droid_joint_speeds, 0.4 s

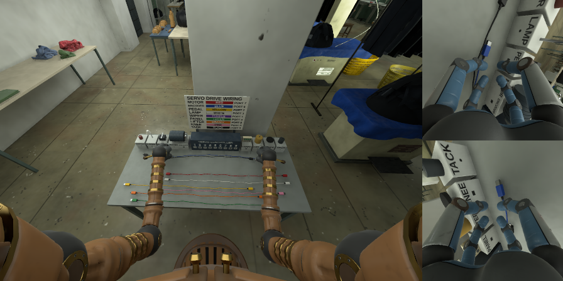R joints 9 4 2 94 -10 -61 -119, 723 -401 66, 57 -26 -78, -21 87 -44, 35, tips 0 -28 179, 27 0 179, 0 27 179, -27 0 179. L joints 13 7 -8 92 -10 -62 -117, 748 359 69, 57 23 -79, 26 86 44, 35, tips 0 28 179, 28 -1 178, 1 -27 179, -27 0 179. Torso joints 532. Base. Head 0 50. Camera 111 0 972, 64 0 -77, 0 -100 0

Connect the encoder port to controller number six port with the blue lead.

[-0.23, 0.30, -0.06, -0.15, -0.78, -0.67, 1.39, 0.80, 0.000, 0.000, 0.000, 0.000, 0.000, 0.000, 0.000, 0.000, 0.000, 0.000, 0.000, 0.000, -0.29, 0.31, -0.04, -0.14, -0.76, -0.74, 1.42, 0.80, 0.000, 0.000, 0.000, 0.000, 0.000, 0.000, 0.000, 0.000, 0.000, -0.003, 0.000, 0.000, 0.000, 0.000, 0.000, 0.000, 0.00, 0.00]
